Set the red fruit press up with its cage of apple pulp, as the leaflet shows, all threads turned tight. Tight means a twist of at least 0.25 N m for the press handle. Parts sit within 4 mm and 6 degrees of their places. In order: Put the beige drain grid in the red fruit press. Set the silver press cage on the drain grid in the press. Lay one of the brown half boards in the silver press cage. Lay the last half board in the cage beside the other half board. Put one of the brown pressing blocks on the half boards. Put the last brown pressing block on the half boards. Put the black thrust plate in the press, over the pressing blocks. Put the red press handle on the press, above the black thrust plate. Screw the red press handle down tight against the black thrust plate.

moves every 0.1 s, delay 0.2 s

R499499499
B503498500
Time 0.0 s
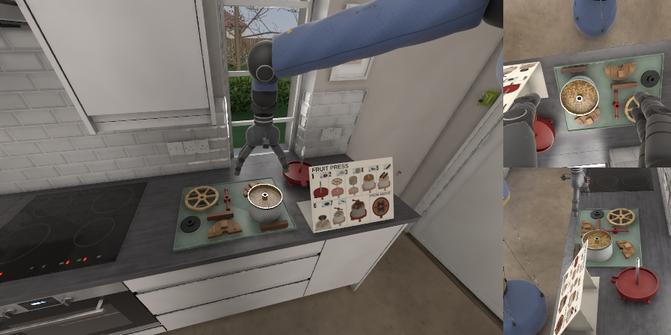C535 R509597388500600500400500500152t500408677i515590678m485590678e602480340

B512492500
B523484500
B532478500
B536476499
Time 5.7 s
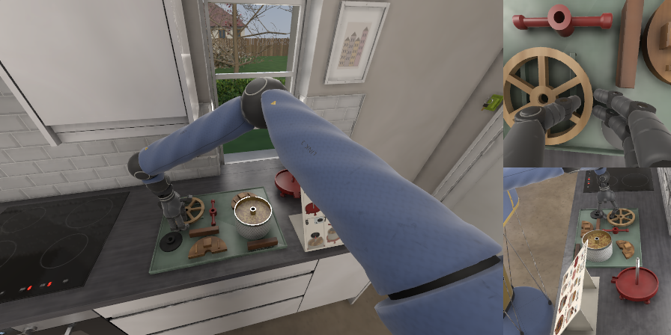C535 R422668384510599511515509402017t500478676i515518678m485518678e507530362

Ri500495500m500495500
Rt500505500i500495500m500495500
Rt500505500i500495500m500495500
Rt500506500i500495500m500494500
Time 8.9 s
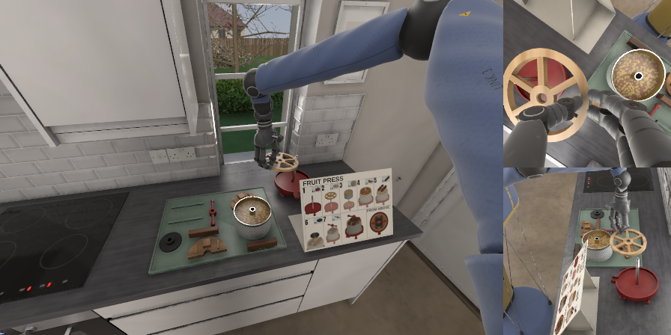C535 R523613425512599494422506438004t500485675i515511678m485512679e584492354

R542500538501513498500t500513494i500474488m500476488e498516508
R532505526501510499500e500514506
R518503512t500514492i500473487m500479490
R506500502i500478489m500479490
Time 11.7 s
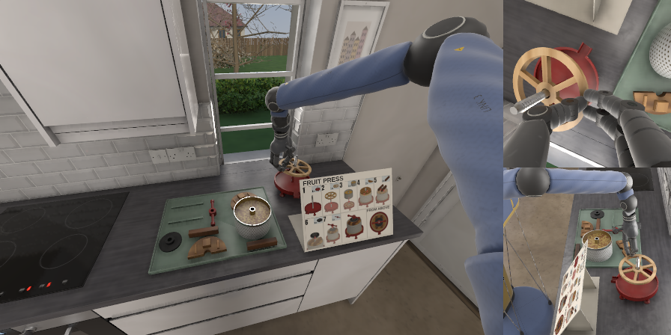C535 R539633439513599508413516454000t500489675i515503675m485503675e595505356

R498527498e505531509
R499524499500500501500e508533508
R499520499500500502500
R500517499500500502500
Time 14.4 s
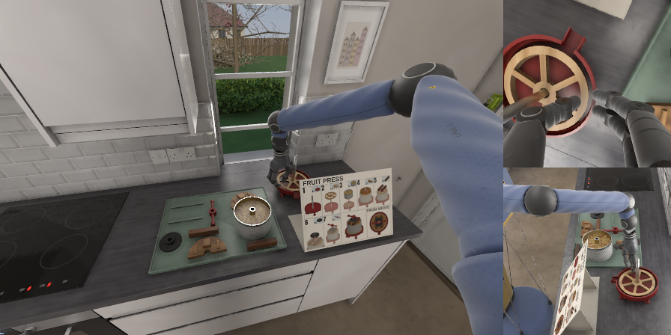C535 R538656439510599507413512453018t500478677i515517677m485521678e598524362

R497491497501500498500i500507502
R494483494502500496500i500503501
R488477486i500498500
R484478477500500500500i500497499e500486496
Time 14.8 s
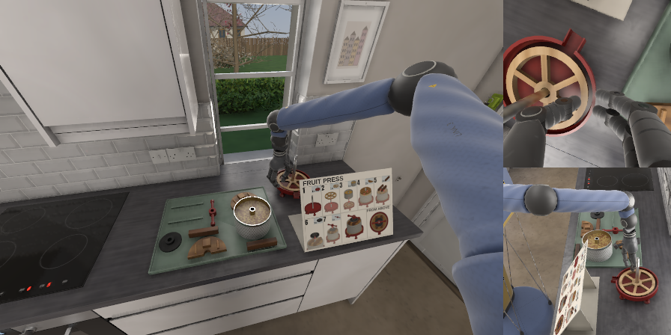C535 R537653438512599508413515453021t500478676i515524679m485520678e596521361

R478478465499500502500i500497499e504487495
R471480455498500503500e505489495
R466482449497499503500e504491496
R464485447496499504500e503494497
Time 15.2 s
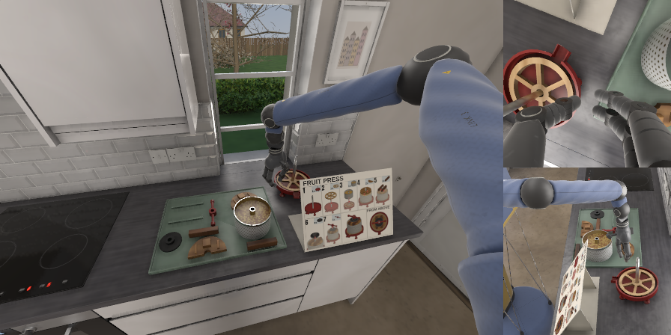C535 R528644425511599508413513453020t500478676i515521678m485520678e598514359

R463488447496499505500e503498498
R463491447496499505500e501501500
R463495448496498504500e497503502
R464497452496499504500e494505504
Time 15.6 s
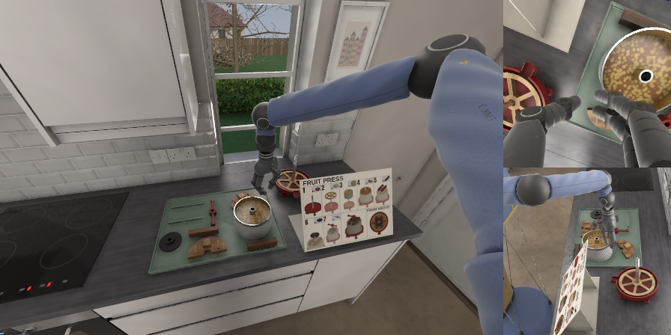C535 R513639403505600504413506451019t500478676i515520678m485520678e599511358

R471501462497499503500e494506504
R479502473498499502500
R489502485
R495500495
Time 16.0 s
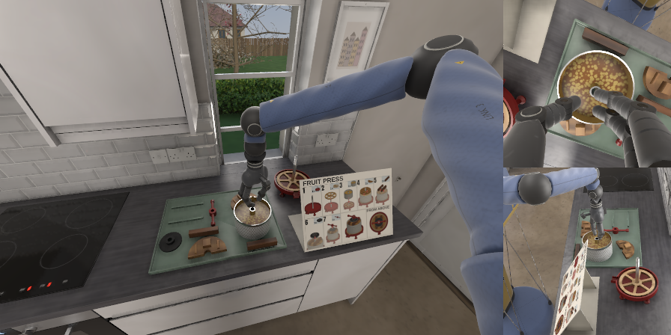C535 R501639387501600501414501449019t500478676i515520678m485520678e596512359

hold
R499499499
R499500499t500496500i500504500m500504500
R499508498t500494500i500506500m500506500
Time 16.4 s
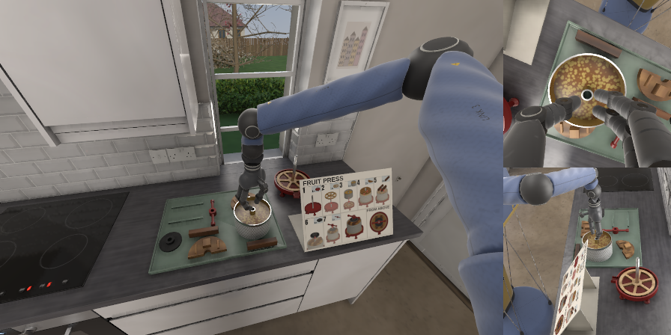C535 R500640386500600500414500449019t500478676i515520678m485520678e596512359

R500517498m500506500
R500521499
R499520499
R499515499
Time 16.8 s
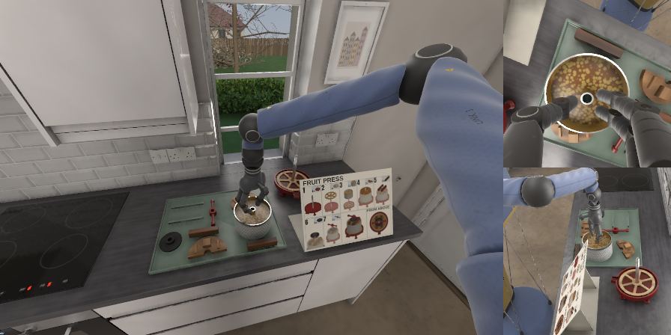C535 R501646386500600500414500449031t500473677i515526678m485526678e596517361

R499510498
R499504498
hold
R499499499
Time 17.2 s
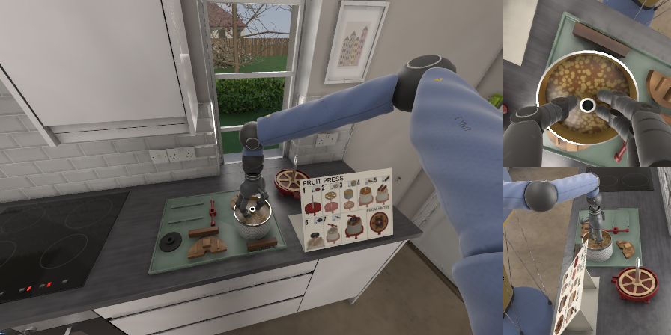C535 R500651386500600500414500449031t500472676i515526678m485527678e595520362

hold
Rt500504500i500496500m500495500
Rt500505500i500495500
Rm500495500
Rt500505500i500495500m500495500
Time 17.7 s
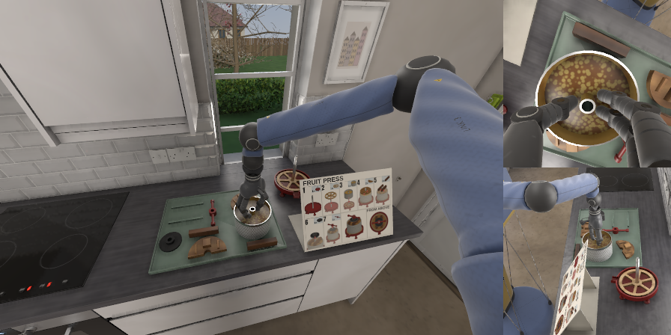C535 R501651386500600500414500449026t500475676i515524678m485523678e595521362

Rt500505500i500495500m500495500
Rt500499500i500495500m500495500
Rt500499500i500495500m500494500
Ri500495500m500494500
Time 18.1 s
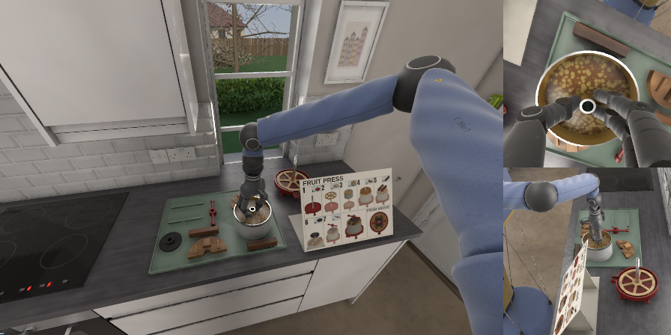C535 R501651386500600500414500449017t500478677i515518678m485518678e595521362

Ri500500499m500494500
Rt500511496i500493497m500493497
Rt500521491i500486494m500486493
Rt500525489i500483493m500483491
hold
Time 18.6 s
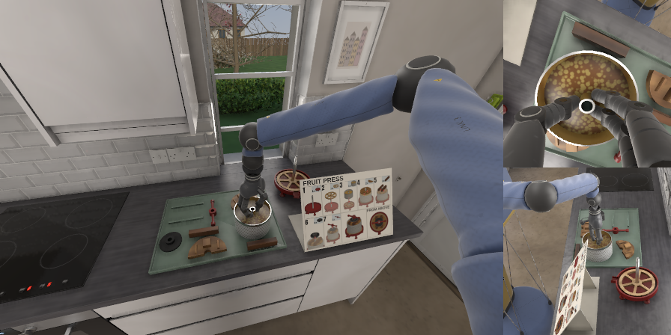C535 R500651386500600500414500449015t500477677i515516678m485514679e595521362

Rt500523490i500483493m500482492
hold
R499497499500500500500t500524489
R499496499i500482493m500481492
R499495499t500526488i500481492m500480491
R498494499
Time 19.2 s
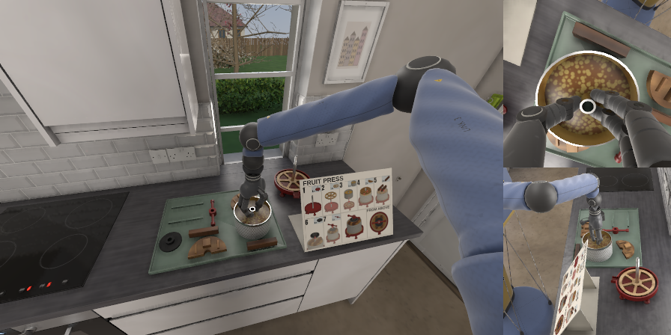C535 R501651386500600500414500449011t500480676i515514677m485514678e596521362

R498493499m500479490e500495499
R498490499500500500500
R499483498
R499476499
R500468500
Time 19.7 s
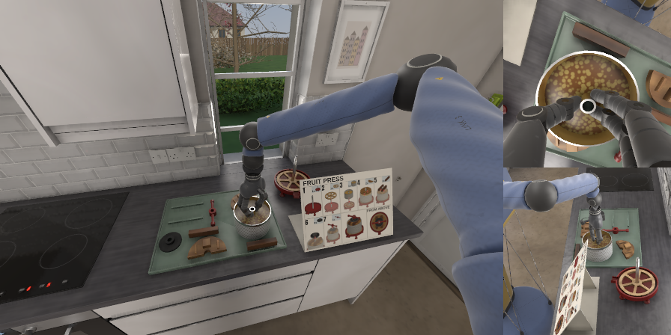C535 R500650385500600500414500449011t500481676i515515678m485514678e596519361

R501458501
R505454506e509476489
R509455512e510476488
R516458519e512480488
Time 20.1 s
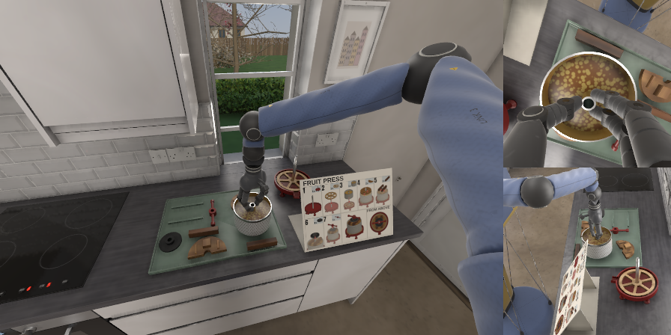C535 R501637386500600500414500449010t500482676i515515678m485514678e598510357

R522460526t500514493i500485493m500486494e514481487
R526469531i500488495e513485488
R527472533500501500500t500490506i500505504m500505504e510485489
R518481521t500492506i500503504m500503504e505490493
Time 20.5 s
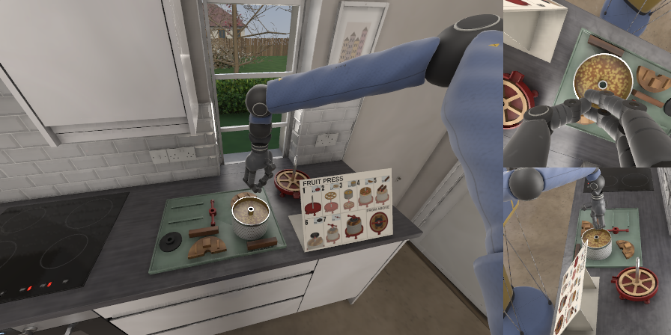C535 R509620396499600500414499449000t500495670i515504674m485504674e604501352

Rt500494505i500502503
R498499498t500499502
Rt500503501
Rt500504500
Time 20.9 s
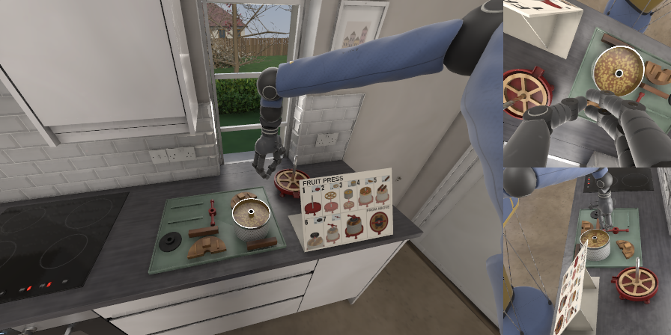C535 R515614403499600500413499450000t500488676i515507678m485507678e605498350

R498501497t500494500i500508500m500508500
R493509491t500485500i500517500m500517500
R486519482t500482500i500519500m500519500
R479530473
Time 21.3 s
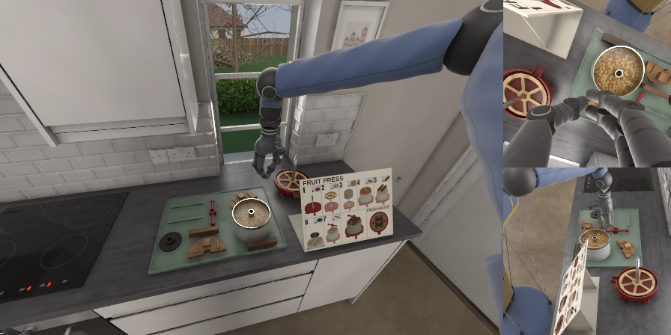C535 R515615403499600500413499450000t500487676i515510678m485510678e605499350

R475537468e488522514
R474540466500499500500e484523515
R476536468e485522514
R480528474e488519511
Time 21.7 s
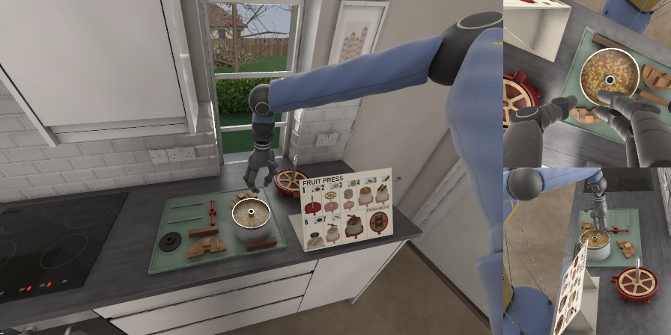C535 R506629392500600500413500450032t500472676i515526678m485526678e600506356

R487518482
R494509490
hold
hold
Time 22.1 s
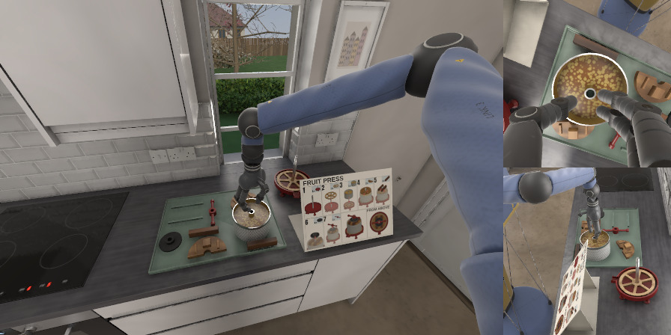C535 R500640382500600500414500449032t500472676i515527678m485527678e596512359

hold
R498508500
R498517500
R498521499
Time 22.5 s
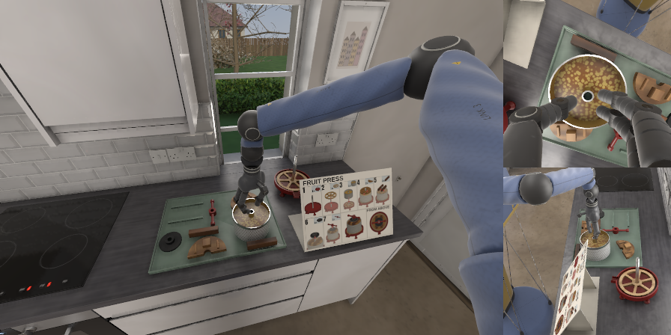C535 R499640382500600500414500449032t500472676i515527678m485527678e596513359

R499519499
R500515498
R500510498
hold
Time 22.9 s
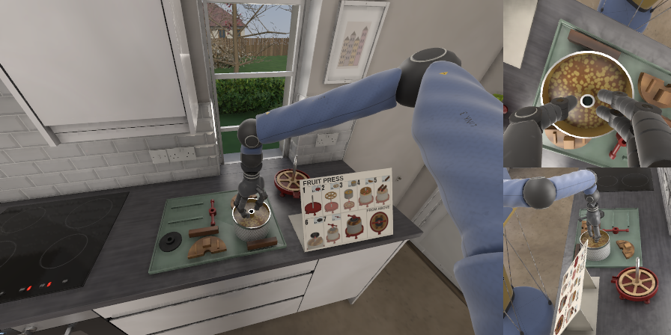C535 R499649383500600500414500449032t500472676i515527678m485527678e595519361

R499500499
hold
hold
Rt500504500i500496500m500495500
hold
